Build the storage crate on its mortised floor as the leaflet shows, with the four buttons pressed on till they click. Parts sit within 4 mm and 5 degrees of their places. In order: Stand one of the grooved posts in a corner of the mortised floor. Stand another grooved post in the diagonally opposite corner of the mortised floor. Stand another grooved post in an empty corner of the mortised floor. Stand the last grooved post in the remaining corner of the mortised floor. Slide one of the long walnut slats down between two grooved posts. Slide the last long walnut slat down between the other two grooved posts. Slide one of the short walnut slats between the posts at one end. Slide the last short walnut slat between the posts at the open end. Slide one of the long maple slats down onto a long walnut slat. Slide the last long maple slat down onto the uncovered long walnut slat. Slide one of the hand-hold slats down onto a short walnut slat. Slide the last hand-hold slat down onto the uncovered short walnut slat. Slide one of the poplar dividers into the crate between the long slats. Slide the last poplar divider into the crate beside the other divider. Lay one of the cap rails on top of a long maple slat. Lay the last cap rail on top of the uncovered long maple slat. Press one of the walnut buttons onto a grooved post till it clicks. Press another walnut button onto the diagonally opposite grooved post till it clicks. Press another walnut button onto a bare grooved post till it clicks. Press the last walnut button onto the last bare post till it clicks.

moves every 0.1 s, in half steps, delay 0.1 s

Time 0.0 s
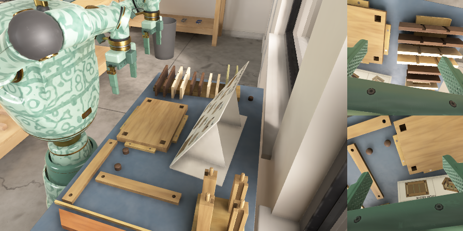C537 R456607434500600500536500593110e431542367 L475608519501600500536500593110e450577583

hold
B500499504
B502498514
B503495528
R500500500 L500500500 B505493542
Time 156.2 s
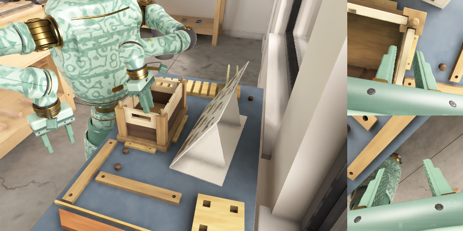C537 R411635389500600500426500433056e341569402 L477627430520598493469499405027e511584491

L557468574
L565468586502498501500e574474570
L569468591502490501500e571472578
L571470592503480499500e565464583
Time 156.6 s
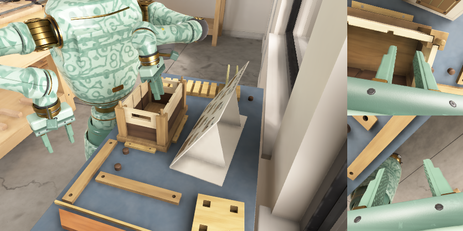C537 R411635389500600500426500433056e341569402 L487621442520598492469498405027e522580501

L573470593503462499500e559452589
L575474593503444499500e549448590
L579484591502432501500e540456591
L583496588502426501500e535468595
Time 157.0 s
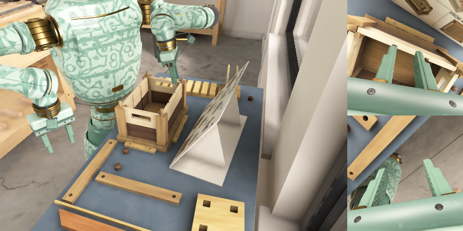C537 R411635389500600500426500433056e341569402 L501615461521598497493498400027e534572519

L586506588502422501500
L584512587503418499500
L580514586503418499500
L577514590503418499500
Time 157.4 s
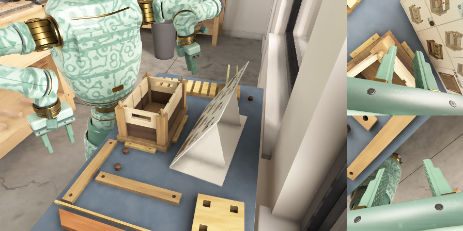C537 R411635389500600500426500433056e341569402 L519616479518598508546499411027e540567539

L577512590502422501500
L577512590502426501500
L577514590501432498500
L576514588501440498500
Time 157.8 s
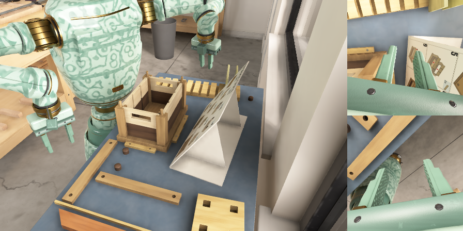C537 R411635389500600500426500433056e341569402 L536619499509598518589500454027e541567563

L576514588501458498500
L577516587503478499500
L577518587
L575518583
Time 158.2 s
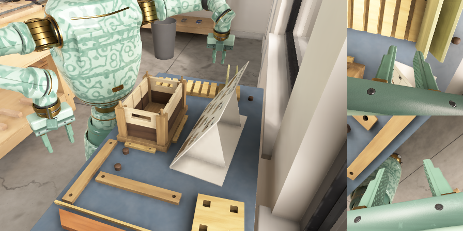C537 R411635389500600500426500433056e341569402 L552622517504598520598500479027e538571579

L566520575
L554522560
L536522540
L519518522
